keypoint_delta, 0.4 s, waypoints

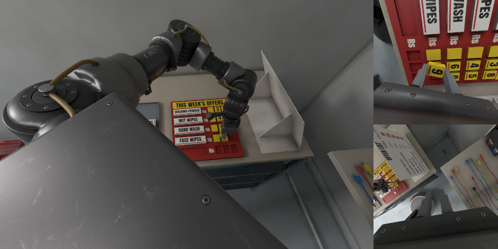R 596 250 152, 3 96 29, 96 6 -28, 20. L 173 647 366, -1 100 0, 20 0 98, 39. Base. Head 44 58. Camera 720, 0 85 53, 100 0 0

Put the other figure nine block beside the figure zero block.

R500500500 L546515501487500492516499505 B500500500 E499500
